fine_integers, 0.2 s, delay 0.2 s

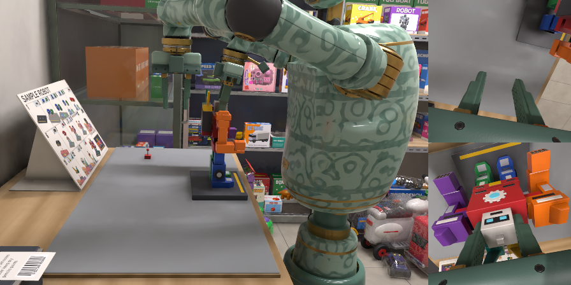R 341 -22 249, 22 1 -98, -3 100 0, 37. L 462 110 271, 0 0 -100, -100 -2 0, 38. Base. Camera 436 1020 416, -7 -97 -25, -100 6 5
34143,-2184,24902,-412,29206,112,3732,46227,10952,27143,-22470,21923,75,3750,0,0,0

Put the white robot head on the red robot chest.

34126,-2201,25162,-410,29200,95,5232,46202,10924,27137,-22469,21921,78,3750,-8,-7,-2
